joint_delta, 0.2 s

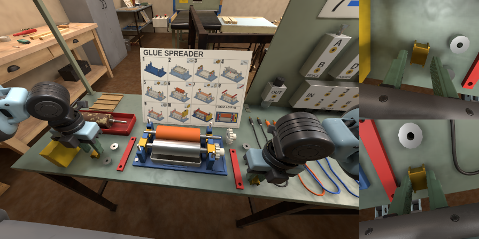R joints 128 53 -105 133 88 -81 80, 378 -207 22, 1 -1 -100, 0 -100 1, 22. L joints 141 69 -117 124 92 -81 53, 412 328 37, -1 0 -100, -1 -100 0, 36. Torso joints 375. Base. Head 6 46. Camera 206 8 429, 69 7 -72, 10 -100 0

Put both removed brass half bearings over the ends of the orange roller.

R500500500500500500500478 L483499495499483515503500
